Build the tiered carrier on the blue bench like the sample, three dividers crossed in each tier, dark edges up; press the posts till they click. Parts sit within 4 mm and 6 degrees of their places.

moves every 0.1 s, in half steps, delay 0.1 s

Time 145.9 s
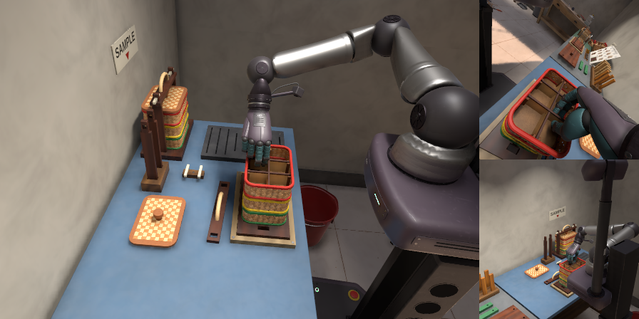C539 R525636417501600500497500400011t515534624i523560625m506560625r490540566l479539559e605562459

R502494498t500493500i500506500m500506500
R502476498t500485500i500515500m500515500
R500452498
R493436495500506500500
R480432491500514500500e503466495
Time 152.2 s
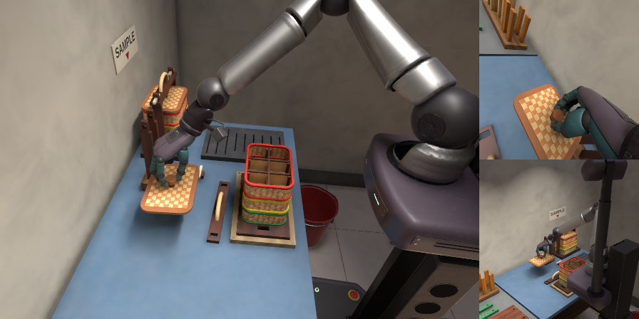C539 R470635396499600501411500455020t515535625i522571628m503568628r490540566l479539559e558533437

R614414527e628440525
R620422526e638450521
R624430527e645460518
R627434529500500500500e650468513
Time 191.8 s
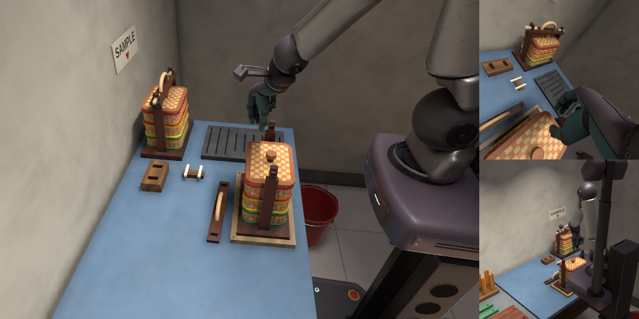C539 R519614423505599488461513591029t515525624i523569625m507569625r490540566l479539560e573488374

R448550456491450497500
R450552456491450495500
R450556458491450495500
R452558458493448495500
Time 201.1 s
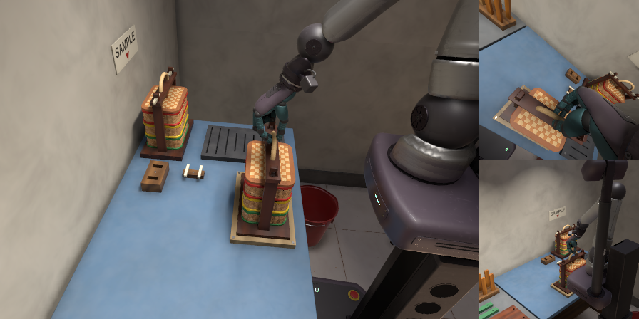C539 R531610408526597499404526505009t513536625i521560626m503560625r490540566l479539560e602487400

hold
Rt500502499i500499499m500498499
Rt501500500i500500501m500500501
Rt500498500i500502500m500502500
Rt500496500i499504500m500504500
Rt500489499i500508499m500509499
Rt501491500i502505500m501506500
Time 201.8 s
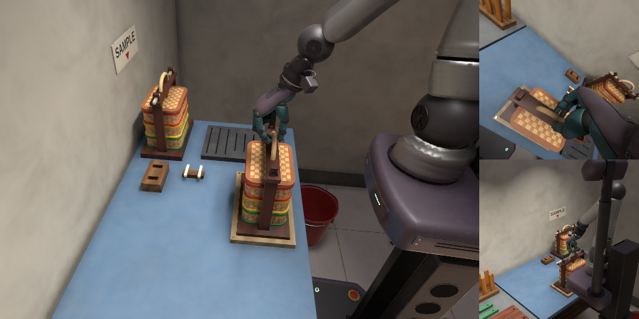C539 R531611408526597499404526505015t514533625i520563626m503563625r490540566l479539560e602487400

R500500500t501495500i503502500m502502500
hold
Rm502499500
hold
Ri501500500
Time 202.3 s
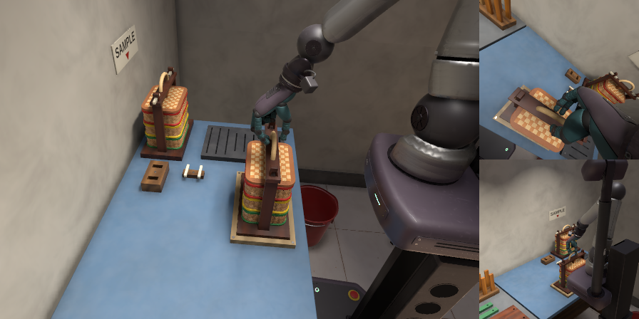C539 R531611408526597499404526505026t514526625i524567626m506567625r490540566l479539560e601488400

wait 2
R502494500
R502482500e499482496
R502464500e501464496
R502446500e503448495
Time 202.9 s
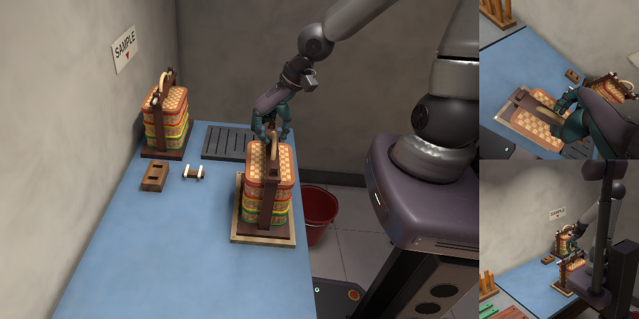C539 R531609408526596499404526504026t514526625i524567626m506567625r490540566l479539560e602487399

R502434500e507442493
R502434500e507440493
R502438500e503442495
R502448500e497446505
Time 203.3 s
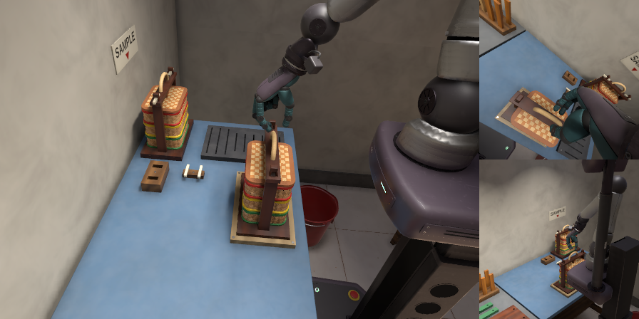C539 R531600408526597499404526505026t514526625i524567626m506567625r490540566l479539560e602479398

R502464500e492454512
hold
hold
hold
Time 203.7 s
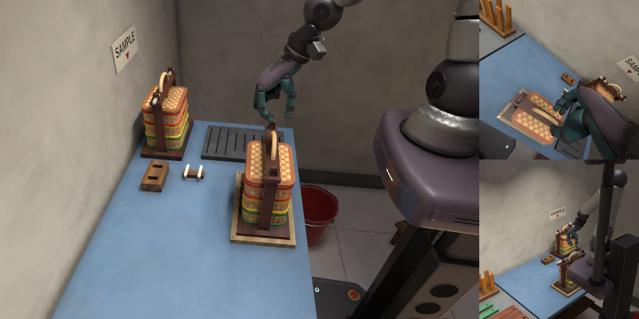C539 R531594408526597499404526505026t514526625i524567626m506567625r490540566l479539560e602471399

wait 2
Rt501499500i500502500m500499500
Rt500490501i498513502m499490494
Rt500476502i497526502m499479476
Rt500468499i494531498m500479460
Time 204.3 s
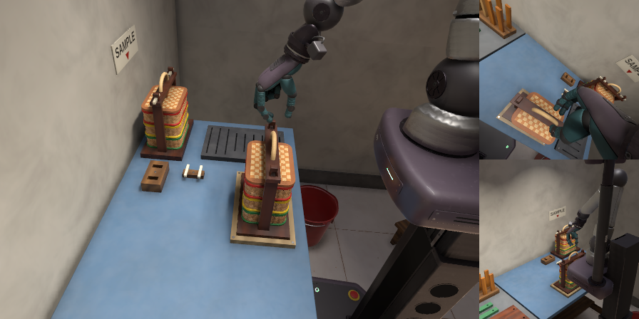C539 R531594408526597499404526505029t515524625i524572627m506564623r490540566l479539560e601471400

Rt500473496i494524495m501490465
Rt501484496i495513496m501499478
Rm500500490
Rm500499494
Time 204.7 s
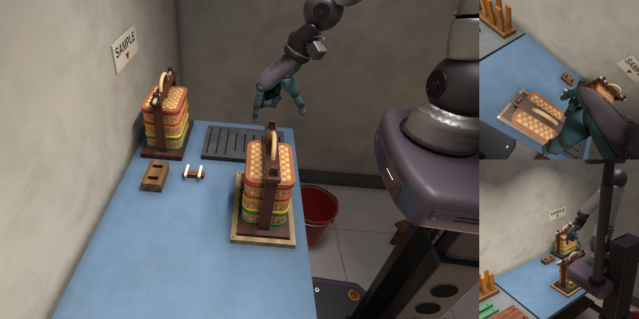C539 R531594408526597499404526505069t515490623i517605624m506544580r490540566l479539560e601471400

hold
hold
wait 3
R498502502t500502501i500497501
R484516513500500502500t499516501i499483500
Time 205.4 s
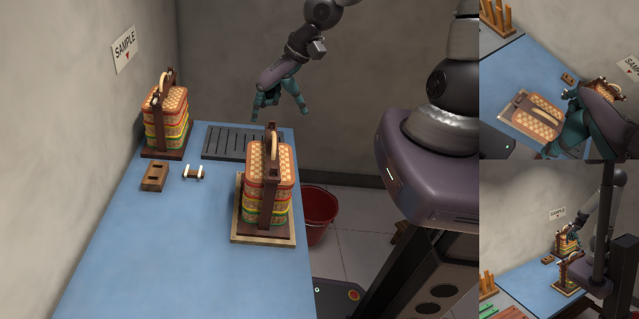C539 R531594408526597499404526505072t515487623i516606624m506543574r490540566l479539560e601471400

R466534528501500506500t500517499i500483498
R443558546501500508500t500513497i500486493
R425576560500502510500t501509493i501487484
R414588568500502510500t501511485i501489486
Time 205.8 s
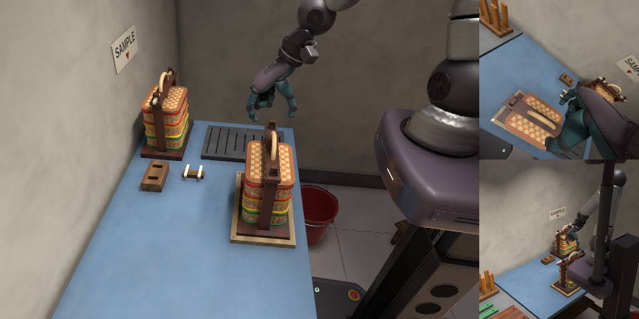C539 R526598411524597499403524505046t515504622i515587621m506543574r490540566l479539560e596473406

R411594572502500512500t501510486i501490491
R411596572502500512500t500510490i501491498
R411596572502500512500t500510497i501488500
R413598572502500514500t501512499i501489500
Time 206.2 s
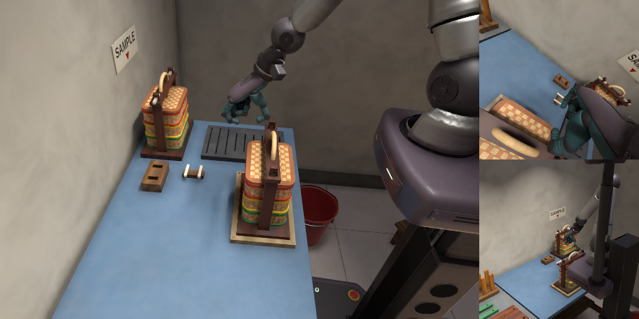C539 R510614423518598498402518505023t516519607i517570608m506543574r490540566l479539560e577488424

R415600571502502514500t501509500i501495500
R416604567502502514500t501506500i500497500
R420608565502500514500i500499500
R423612562502500514500t500498499i501494498m500501499r500500499l500500499
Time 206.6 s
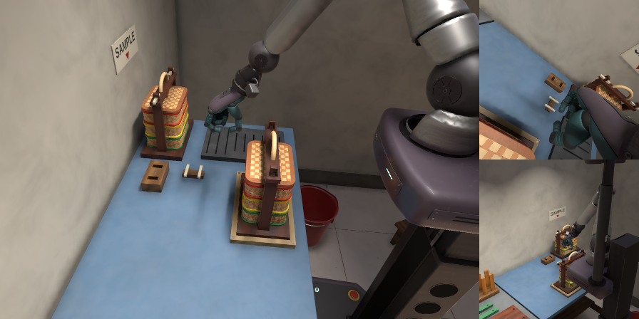C539 R498628433512599499401512506008t517530607i518563608m506543574r490540566l479539560e569500432

R429618559502500514500t500499500i500499500m500501500r500500501l500500499
R436622552502502514500t500502499i500497499r500501500
R447626544502502512500t501509497i501493497m500500498r500501498l500500498
R463622531502502512500t500502499i500499499m500500501r500500499l500500501
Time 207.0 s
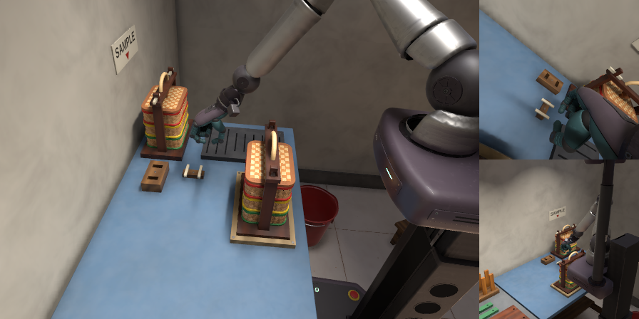C539 R486647443506600499400506506007t517530606i518560607m506544574r490540566l479539559e562521442

R477610520502500510500t500500501i500504501m500500501r500499501
R490584510501500508500i499505502
R496558503r500500501
R498532500
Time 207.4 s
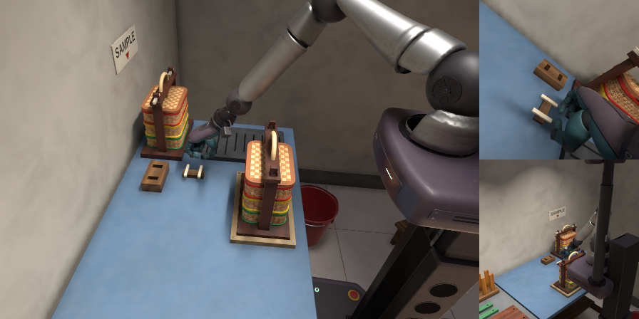C539 R481665447501600500400501506004t518533606i518561607m506544574r490540566l478539560e560541447

hold
hold
hold
hold
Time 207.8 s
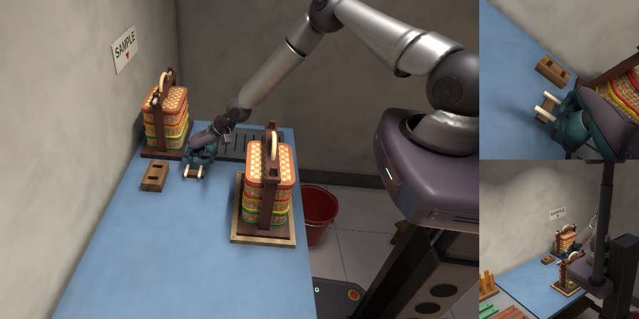C539 R480669447500600500400500506005t518533606i518561608m506544574r490540566l478539560e559546447

hold
R502498498
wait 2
R502510498
R502524498500502500500
R502530498
R502528498
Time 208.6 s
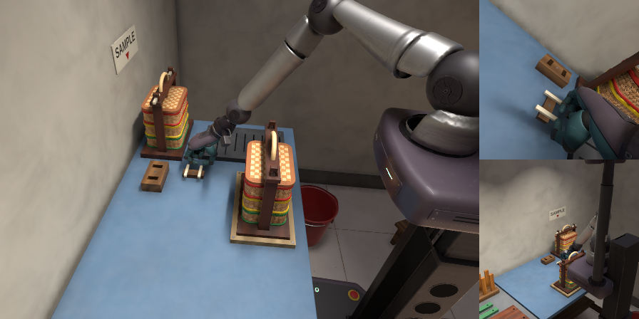C539 R480671447500600500400500507005t518533606i518561608m506544574r490540566l478539560e559547447

R502518498
hold
hold
R502500498
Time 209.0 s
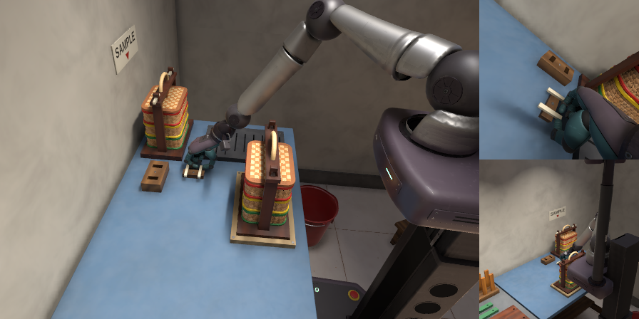C539 R480674447500600500400500507005t518533606i518561608m506544574r490540566l478539560e558550447

hold
hold
Rt500505500i501495500
hold
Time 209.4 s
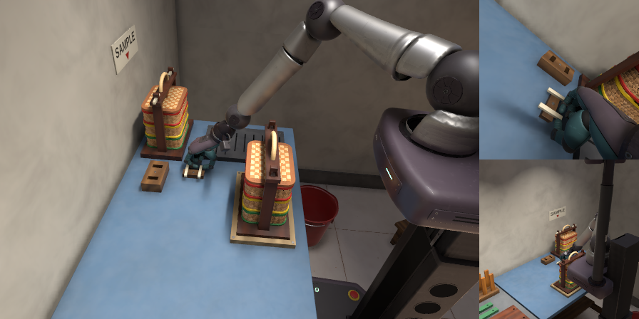C539 R480674447500600500400500507004t518533606i518561608m506544574r490540566l478539560e558550447

Ri501495500
Rt500500499i500498499
Rt501505496i501493496m500500498r500500498l500500498
Rt501511492i502488492m500500497r500500497l501500497
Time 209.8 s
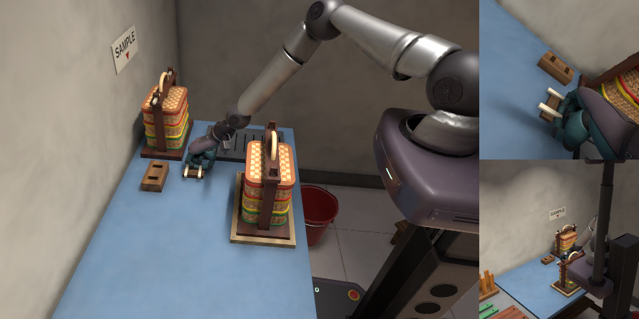C539 R480674447500600500400500507000t518536606i519557608m506544574r490540566l478539560e558550447

Rt502513492i503487492m500500497r500500497
Rt502514492i502486491m500500497r500500497l501501497
Rm500500497r500500497
Rm500500497r500500497l501500498
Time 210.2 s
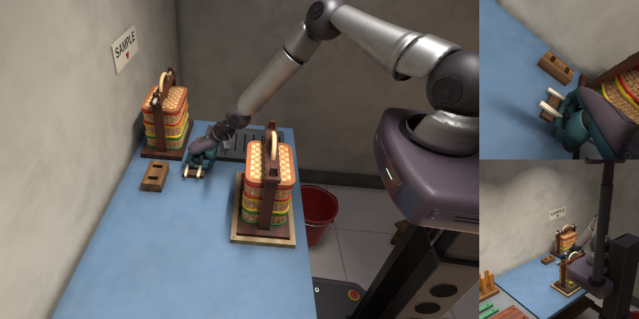C539 R480674447500600500400500507000t518536606i519556607m506544570r490540562l479540556e558550447

Rm500500497r500500497l500500498
hold
Rm500500497r500501497l500500498
Rl501498501
hold
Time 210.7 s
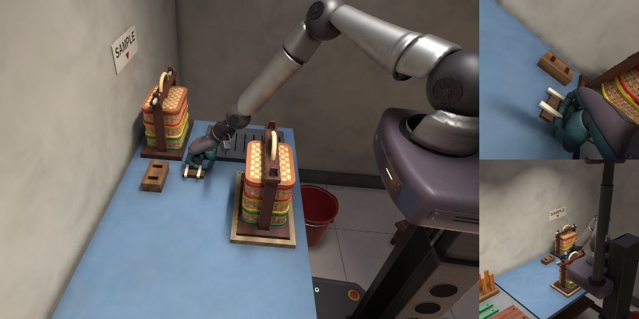C539 R480674447500600500400500507000t518536606i519556608m506544566r490540559l479540553e558550447

hold
hold
Rl501500500
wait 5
R502474500
R506448499
R516414501500500502500
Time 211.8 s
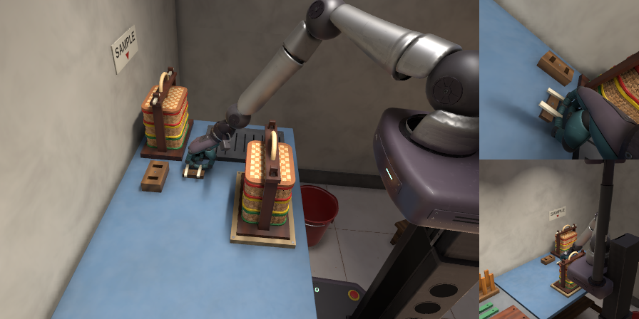C539 R480672447500600500400500507000t518536606i519556608m506544565r490541558l480538554e558547447

R531392501501498504500
R549380502
R565378501
R580382503500498502500
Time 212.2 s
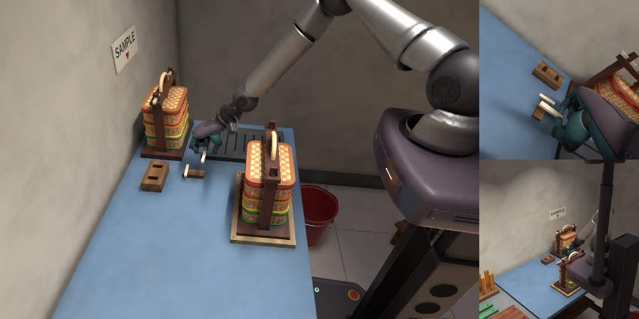C539 R486654448498600500400498506000t518536606i519556608m506544565r490541558l480538554e566531448

R588386503500498502500
R594392504501498504500
R598396503
R602400503501498504500
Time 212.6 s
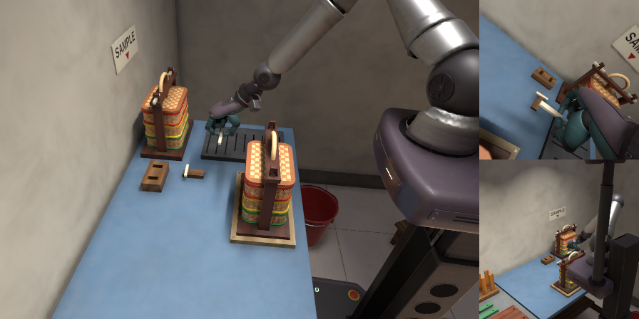C539 R500637449496600501400496506000t518536606i519556608m506544565r490541558l480538554e583516448

R604400502
R604402504501498504500
R604404504
R602412505
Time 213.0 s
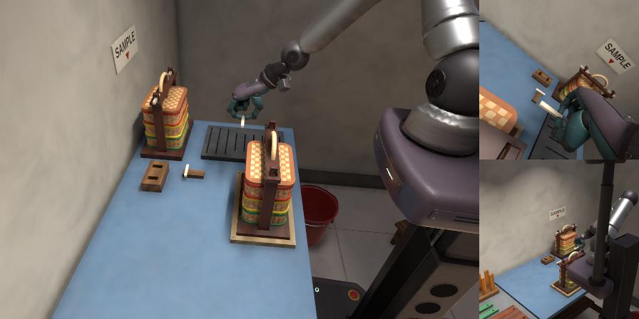C539 R516622449494600502400494505000t518536606i519556608m506544565r490541558l480538554e606507446

R598422503502498502500
R584448502
R567476501500498502500
R543514501
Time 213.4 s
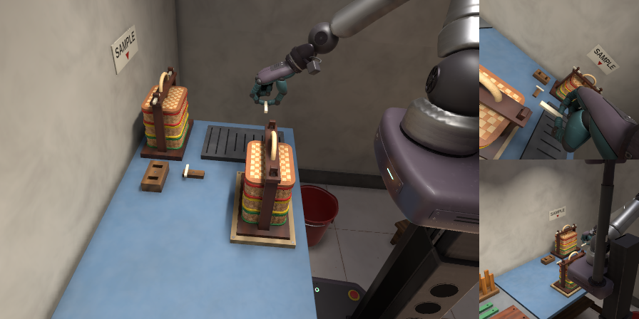C539 R529612450493600503400493504000t518536606i519556608m506544565r490541558l480538554e623504441

R524542500
R510550498
R504542497
R500526498
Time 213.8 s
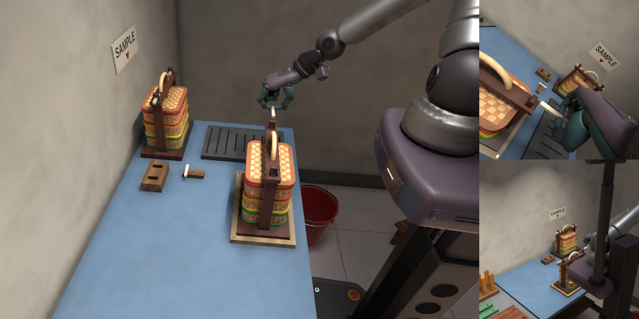C539 R533618450493600502400493504000t518536606i519556608m506544565r490541558l480538554e629509443

hold
hold
hold
hold
hold
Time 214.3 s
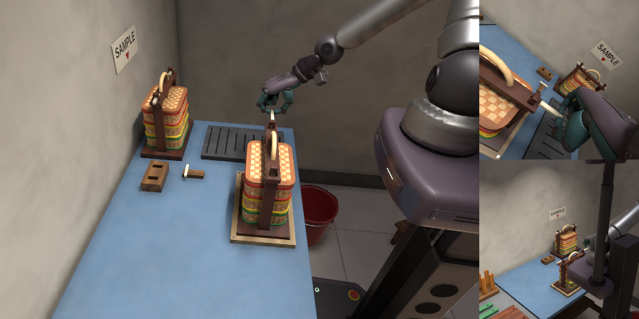C539 R533620450493600502400493504000t518536606i519556608m506544565r490541558l480538554e628510443

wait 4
R500504498502502500500
R500506498
R499510496
R499508494
R499506492
